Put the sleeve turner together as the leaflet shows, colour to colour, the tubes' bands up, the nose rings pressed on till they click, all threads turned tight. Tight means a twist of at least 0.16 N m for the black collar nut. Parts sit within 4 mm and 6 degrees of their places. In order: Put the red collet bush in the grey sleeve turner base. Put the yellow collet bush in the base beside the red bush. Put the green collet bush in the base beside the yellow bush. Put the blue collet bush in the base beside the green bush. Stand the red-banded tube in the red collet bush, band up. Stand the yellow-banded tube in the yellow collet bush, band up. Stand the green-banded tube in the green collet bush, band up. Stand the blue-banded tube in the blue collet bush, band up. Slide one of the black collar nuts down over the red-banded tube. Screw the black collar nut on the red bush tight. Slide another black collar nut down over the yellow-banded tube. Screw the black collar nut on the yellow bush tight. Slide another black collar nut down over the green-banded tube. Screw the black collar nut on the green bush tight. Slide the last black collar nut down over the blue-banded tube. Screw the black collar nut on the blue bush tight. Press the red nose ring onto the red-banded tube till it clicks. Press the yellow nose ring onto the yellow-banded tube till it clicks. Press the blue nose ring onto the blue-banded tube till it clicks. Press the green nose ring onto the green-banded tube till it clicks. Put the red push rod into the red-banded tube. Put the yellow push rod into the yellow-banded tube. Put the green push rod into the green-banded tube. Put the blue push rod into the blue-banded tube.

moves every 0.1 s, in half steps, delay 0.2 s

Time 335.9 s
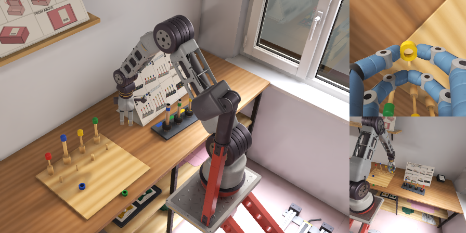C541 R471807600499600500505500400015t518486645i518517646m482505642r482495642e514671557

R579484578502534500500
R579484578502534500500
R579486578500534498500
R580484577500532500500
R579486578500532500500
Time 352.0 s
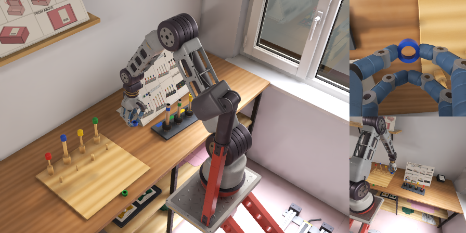C541 R477807602499600500429500430020t518483646i518519646m482505642r482495642e518670560

R574468585
R574474585
R571490580
R563504571
R545520551
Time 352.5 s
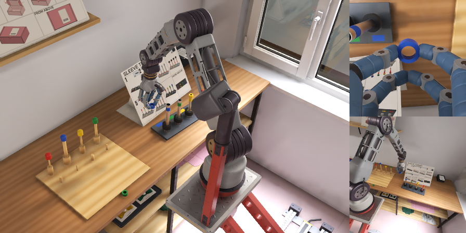C541 R496798623500600500429500430020t518483646i518519646m482505642r482495642e531668567

R529528534
R516530517
R508522508500500500500i499457474
R500514502i499457474
Ri499457474
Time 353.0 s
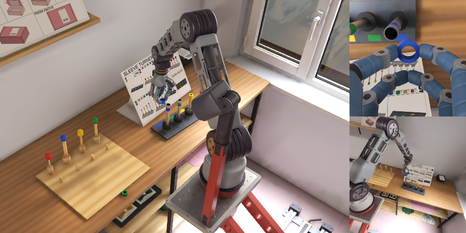C541 R507802635500600500429500430020t518483646i518519646m482505642r482495642e535672575

R500500500i499457474
Ri498457474
Ri498457474
R502500501i498457474
R509500502i498457474
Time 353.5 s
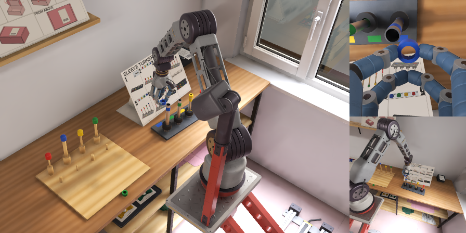C541 R507804636500600500429500430020t518483646i518519646m482505642r482495642e535673576

R517502502i498457474
R521502503t501530484i498457474
R521502503i498457474
R519502504i498457474
R515502503i498457474
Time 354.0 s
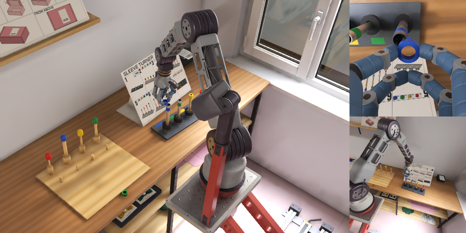C541 R511804636500600500429500430020t519483646i518519646m482505642r482495642e536673576

R513502501i498457474
R508504500i498457474
R504506501i498457474
R500510500i498457475
R498510500i498457474
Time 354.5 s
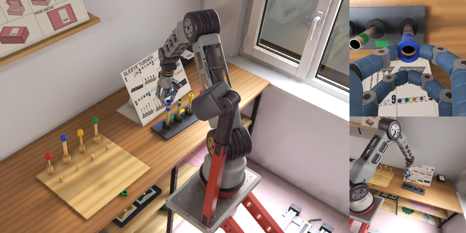C541 R514805637500600500429500430020t520483646i518519646m482505642r482495642e538673577

R498512500i498457474
R500510500i498457474
R500508500i498457474
R500504500i498457474
Ri499457474
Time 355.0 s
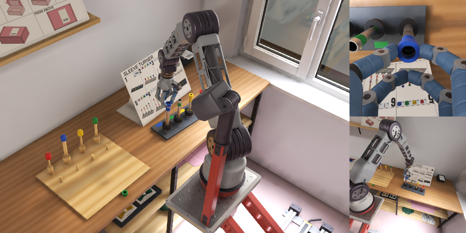C541 R514808637500600500429500430020t520483646i518519646m482505642r482495642e538674578

Ri499457474
Ri499457474
R500502500i499457475
R500506500i499457474
R500512500i499457474
R500516500i499457475
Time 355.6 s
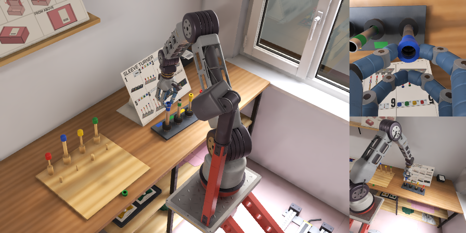C541 R514808637500600500429500430020t520483646i518519646m482505642r482495642e538674578

R500518500
R501520498
R501520498
hold
hold
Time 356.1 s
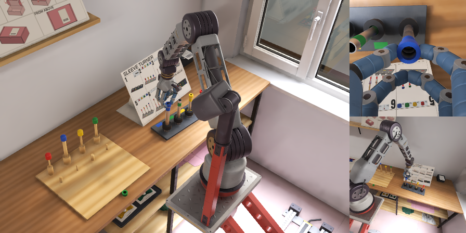C541 R514809637500600500429500430020t520484646i518520646m482505642r482495642e537675579

R500508498
R500500498
R500496498
R502492500
hold
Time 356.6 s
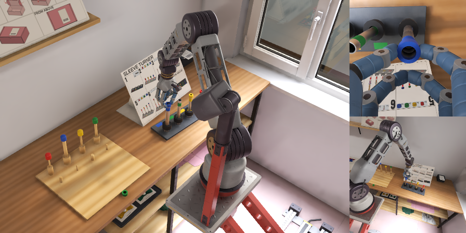C541 R514808637500600499429500430020t520484646i518520646m482505642r482495642e537675579

R500494500
hold
R500498500
hold
hold
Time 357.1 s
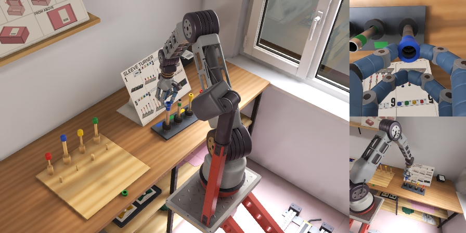C541 R514807637500600500429500430020t520484646i518520646m482505642r482495642e538674578

hold
R500502500
Rt499523489i500466483m500479487r500521487
R500504500t500508497i500487496m500492496r500508496
R500504500t500499500i500500501m500500501r500500501
Ri500501500m500501500r500499500
hold
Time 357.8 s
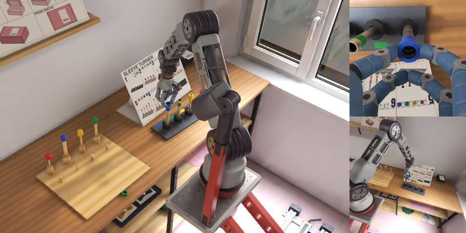C541 R514808637500600500429500430022t519483646i518520647m482505642r482494642e538674578

Rt500500499i500500499m500500499r500500499
Rt500498500i500502500m500502500r500498500
Rt500493500i500506500m500510502r500490502
Rt499488500i500510500m500517503r500483503
Rt499492500i500507500m500517503r500483503
Rt499497500i500503500m500512502r500488502
R500496500i500499500m500507501
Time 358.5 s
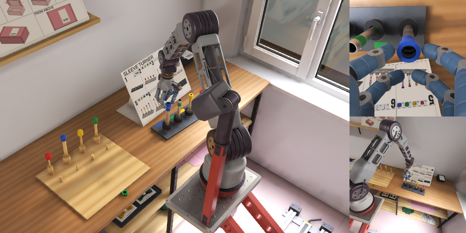C541 R514808637500600500429500430037t519475646i518527647m482515644r482485644e538674579

R500482500i500498500r500497501
R497468495i500498500m500502501
R490462478500506500500t500502500i500496499m500496500r500503500
R482464453500514500500t500506499i500491498m500491498r500509498
R476472426500528500500t500501500i500498500m500498500r500501500
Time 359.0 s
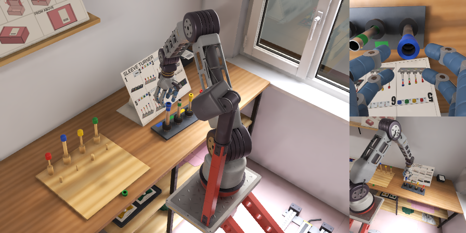C541 R513804636500600500429500430042t518471646i518529647m482528646r482472647e538671575

R469480407500540500500t500498501i500502501m500504501r500496501
R465486397500552500500t500497501
R465488397500558500500
R466490403498560500500r500499500
R468492409498560500500
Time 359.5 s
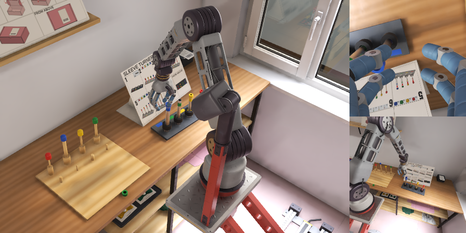C541 R507798618500600500412500452039t518472647i518527647m482527647r482473647e537663563

R469492413498560500500
R471492414500560500500
R472492420500562500500
R473492422498562500500
R473494424498562500500
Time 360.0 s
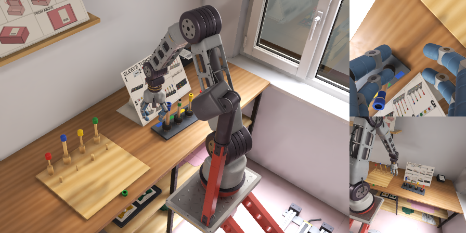C541 R499796595500600500400500502040t518472647i518527647m482528647r482472647e534657550

R473496424500560500500
R473498424500560500500
R474500426499560502500
R474502426499562502500
R474506426500562500500
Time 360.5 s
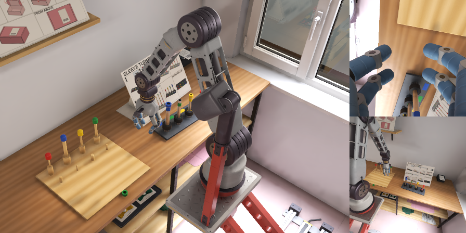C541 R492795575500600501415500553040t518472647i518527647m482528647r482472647e532654539

R473512424500562500500
R474518426498562500500
R476526426498562500500
R474534428498560500500
R474542428500560500500
